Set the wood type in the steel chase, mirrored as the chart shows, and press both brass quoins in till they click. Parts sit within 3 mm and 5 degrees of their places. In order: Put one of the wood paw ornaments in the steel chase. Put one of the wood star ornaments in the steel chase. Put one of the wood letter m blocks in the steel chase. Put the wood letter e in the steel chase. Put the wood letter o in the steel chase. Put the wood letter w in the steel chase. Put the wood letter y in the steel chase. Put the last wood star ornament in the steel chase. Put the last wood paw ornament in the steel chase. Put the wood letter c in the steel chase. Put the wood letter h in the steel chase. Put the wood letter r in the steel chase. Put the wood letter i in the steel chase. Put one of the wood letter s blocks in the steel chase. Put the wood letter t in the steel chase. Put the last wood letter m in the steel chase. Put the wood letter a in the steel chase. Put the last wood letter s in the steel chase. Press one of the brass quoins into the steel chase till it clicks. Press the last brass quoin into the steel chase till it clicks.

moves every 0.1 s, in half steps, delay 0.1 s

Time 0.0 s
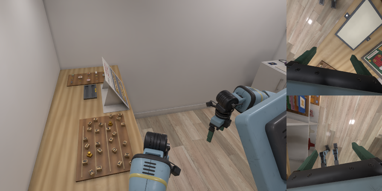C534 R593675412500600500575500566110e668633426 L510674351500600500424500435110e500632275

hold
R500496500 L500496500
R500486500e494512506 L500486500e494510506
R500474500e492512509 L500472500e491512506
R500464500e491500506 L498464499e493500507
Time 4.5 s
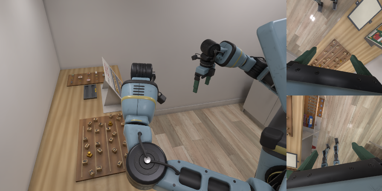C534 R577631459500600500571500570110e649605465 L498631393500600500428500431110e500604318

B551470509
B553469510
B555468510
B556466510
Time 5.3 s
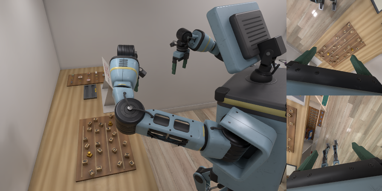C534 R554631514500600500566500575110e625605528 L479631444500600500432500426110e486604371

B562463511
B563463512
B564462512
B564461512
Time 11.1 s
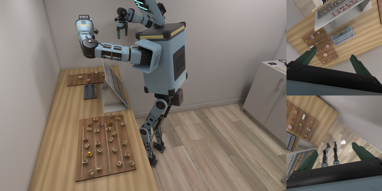C534 R455631681500600500549500587110e521605710 L397631594500600500454500411093e419603524

L501512423500450500460e517470414
L505516400500432500460e525480396
L510520386500424500472e530502390
L515520384501422498500
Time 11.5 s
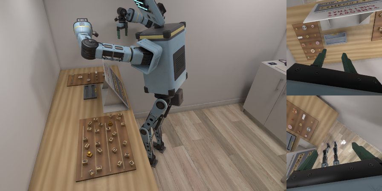C534 R455631681500600500549500587110e521604710 L398634574499600500500500400036e424599503

L520522384501420498500
L523518387500420500500
L525520386498420499500
L528520384498418499500
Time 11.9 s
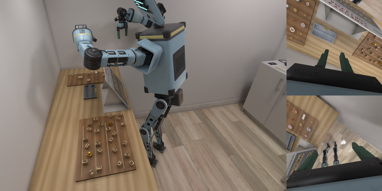C534 R455631681500600500549500587110e521605710 L401639551500600500552501414036e432604485

L530520385500418500500
L529520387500420500500
L529520387498420499500
L531518388498420499500
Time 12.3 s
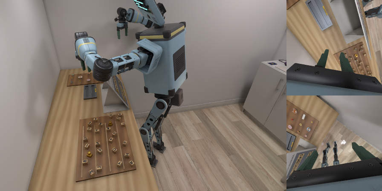C534 R455631681500600500549500587110e521605710 L408644523500600500595500468036e452613462

L531518386500420500500
L535520387500420500500
L538520390498420499500
L541520389498420499500e600508466
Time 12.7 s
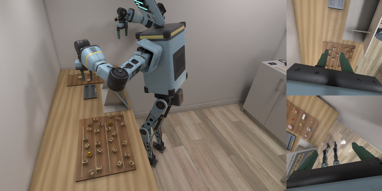C534 R455631681500600500549500587110e521605710 L415647500500600500598500522036e468617453

L543520390500420500500e608482472
L546518393500422500500e612456480
L550516395498422499500e609440489
L550516393498420499500e597456497
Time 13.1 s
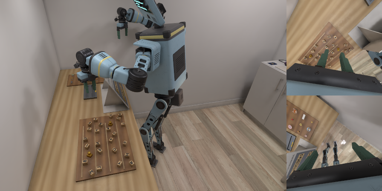C534 R455631681500600500549500587110e521605710 L426653473500600500561499579036e498611446

L547516396497422501500e582482503
L544518405499430502500
L537516422500442500500
L525508450498462499500
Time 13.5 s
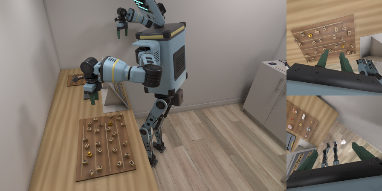C534 R455631681500600500549500587110e521605710 L434656454500600500516500599036e511608447

L512504474498480499500
L503502491
hold
hold
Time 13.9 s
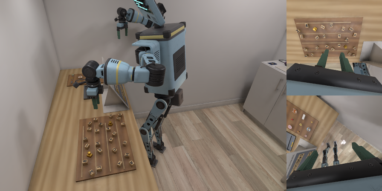C534 R455631681500600500549500587110e521605710 L437657449500600500502500600036e515607448

L497510501500506500500
L492524504500516500500
L482542508500538500500e484518496
L471558515500562500500e474522495
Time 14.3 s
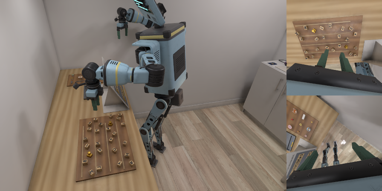C534 R455631681500600500549500587110e521605710 L435662450500600500517500599036e513609447

L466572517500576500500e466520494
L464582517500582500500e461518496
L463588518500584500500e456518497
L463590518503584499500e451518499
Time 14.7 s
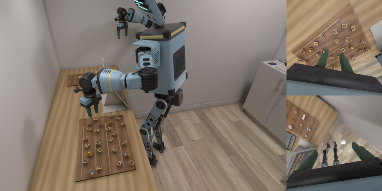C534 R455631681500600500549500587110e521605710 L428678453500600499565500576036e507612446

L463588518502584501500e447514500
L466586517500582500500e444512503
L466574517500578500500e447512504
L471564515500570500500e449512507
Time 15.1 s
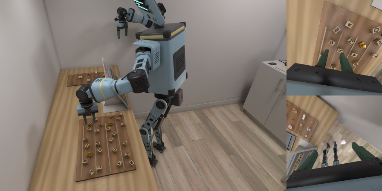C534 R455631681500600500549500587110e521604710 L420697457501600500597499523036e494616446

L479544509500546500500
L490528505500524500500
L497512501
L500504500499502502500
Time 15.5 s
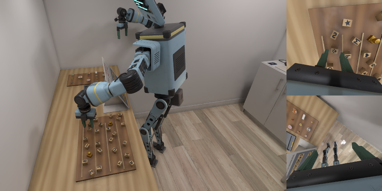C534 R455631681500600500549500587110e521605710 L416706459501600500600499493036e485617448

hold
hold
L501510498
L501520498500498500500
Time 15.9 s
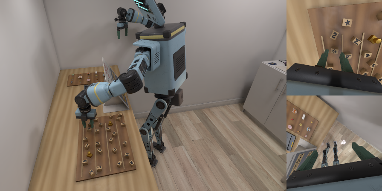C534 R455631681500600500549500587110e521605710 L416706459500600499600500492036e486617448

L501522498
L501520498
L500516500
L499508502
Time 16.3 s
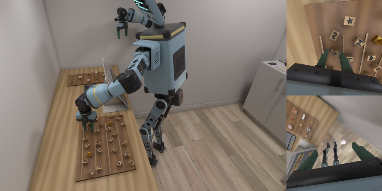C534 R455631681500600500549500587110e521605710 L416711459500600499600500493036e483617448

hold
hold
L500500500502500501482
hold
hold
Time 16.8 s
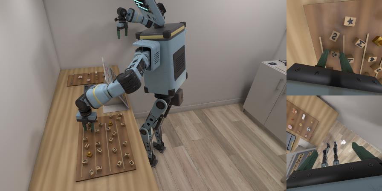C534 R455631681500600500549500587110e521605710 L416712459500600500600500493027e483618448

hold
hold
hold
L501480498
L500460500e518500496
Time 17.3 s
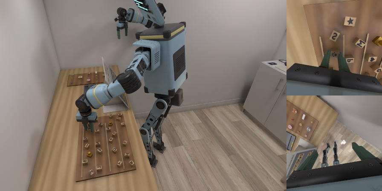C534 R455631681500600500549500587110e521605710 L416711459500600500600500493024e483618448

L498448510e518500496
L493444525498498499500e511496498
L484462554498496499500e489498502
L475484585501494498500
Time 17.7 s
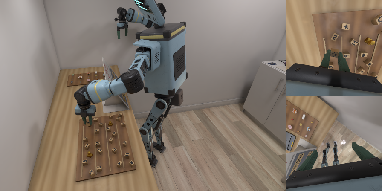C534 R455631681500600500549500587110e521605710 L415700463500600499600500494024e487617447

L467494607500492500500
L466500615500492500500
L466502620502492501500
L466500620502492501500
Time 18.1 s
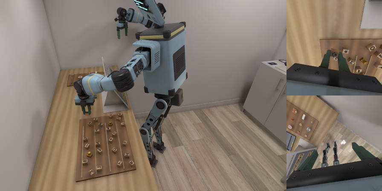C534 R455631681500600500549500587110e521605710 L408699490500600500600500501024e470617452

L466500620502492501500
L467500618500492500500
L467500618500492500500
L466500620502492501500
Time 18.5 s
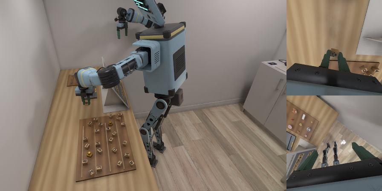C534 R455631681500600500549500587110e521605710 L402699513500600500600500506024e456618460

L466502620502492501500e417500574
L467502618500492500500
L465498619500492500500
L467502618500494500500
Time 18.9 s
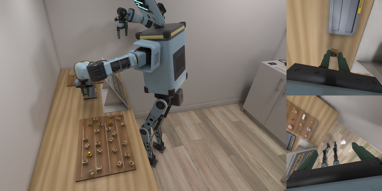C534 R455631681500600500549500587110e521605710 L394699540500600500599500513024e437619476

L466500620499494502500
L466500620501492503500
L467502618502492501500
L467504618502492501500e467506613
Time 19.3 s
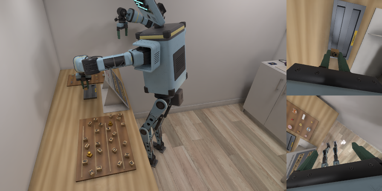C534 R455631681500600500549500587110e521605710 L386699570501600500598499519024e422621505

L469510608500492500500
L471512596499494502500
L483514564499496502500
L490508533
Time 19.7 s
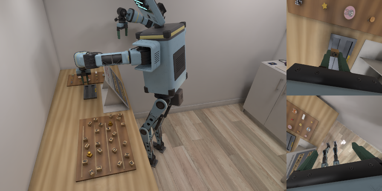C534 R455631681500600500549500587110e521605710 L381701591501600499597500524024e418624527

L497504509
L499500502502500501500
hold
hold
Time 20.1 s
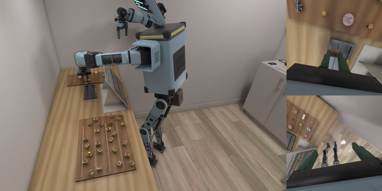C534 R455631681500600500549500587110e521605710 L380702592500600500597500524024e418624528

L499506508
L499514515500502500500
L500530511
L500542504
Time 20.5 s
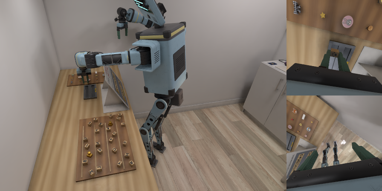C534 R455631681500600500549500587110e521605710 L380704594500600500597500523024e419625530

L500538500
L498524499
L500516500
L500518500
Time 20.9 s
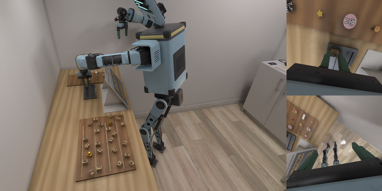C534 R455631681500600500549500587110e521605710 L380710594500600500597500523024e419630532

L497516501
L496502505
hold
hold
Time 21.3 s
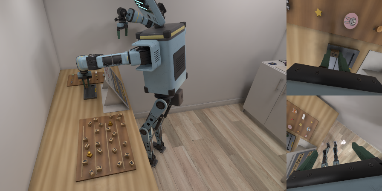C534 R455631681500600500549500587110e521605710 L380712595500600500597500523024e419631533

hold
L500500500500500500500
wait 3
L499502502500500500512
hold
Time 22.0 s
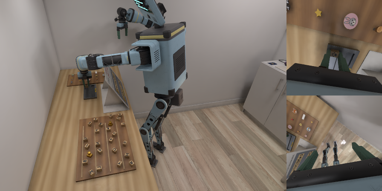C534 R455631681500600500549500587110e521605710 L380712595500600500597500523024e419630533

hold
hold
L500492500
L500480500
